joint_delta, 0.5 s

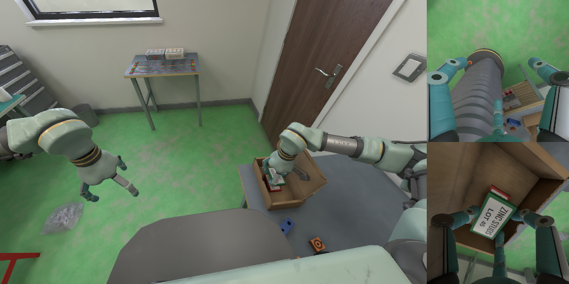R joints 63 63 -82 121 -139 100 120, 386 -308 75, 0 0 -100, 3 100 0, 55, tips 0 -44 147, 26 19 145, -24 19 145. L joints 99 59 -102 133 -121 101 42, 362 258 199, 0 -1 -100, 100 0 0, 116, tips 0 66 147, 57 -33 146, -57 -33 146. Torso joints 416. Base. Head -8 48. Camera 103 -11 649, 66 -9 -74, -14 -99 0

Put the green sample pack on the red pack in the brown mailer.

R446487494464475445511485t500514497i495491498m505491497 L500500500500500500500499t500499500i500500500m500500500 B500500500
